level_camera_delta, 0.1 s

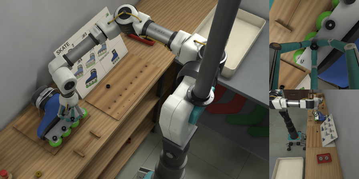R -236 1391 873, 0 100 0, -87 0 49, 16, tips 0 -14 199, 13 7 199, -13 8 199. Base. Camera 1487, 3 80 60, 100 -4 0

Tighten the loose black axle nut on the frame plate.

R499500500500574500485t500512496i486492494m513492495 B500500500
